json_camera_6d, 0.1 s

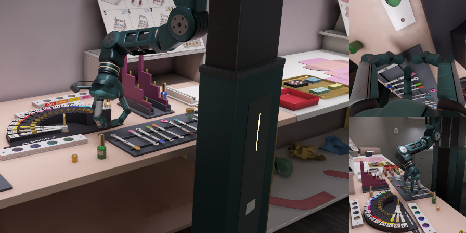R -201 28 1464, -3 94 33, 33 -30 89, 20, tips 0 -18 137, 16 9 137, -16 9 136. Base. Camera 564, 4 -94 -33
{"arm": {"position": [-0.201, 0.028, 1.464], "rotation": [-0.944, -0.136, 0.299, 0.327, -0.304, 0.895], "gripper": 0.020, "thumb": [0.000, -0.018, 0.137], "index": [0.016, 0.009, 0.137], "middle": [-0.016, 0.009, 0.136]}, "base": [0.000, 0.000, 0.000]}

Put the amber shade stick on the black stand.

{"arm": {"position": [-0.184, 0.038, 1.461], "rotation": [-0.943, -0.142, 0.301, 0.331, -0.301, 0.894], "gripper": 0.020, "thumb": [0.000, -0.018, 0.137], "index": [0.016, 0.009, 0.137], "middle": [-0.016, 0.010, 0.136]}, "base": [0.000, 0.000, 0.000]}
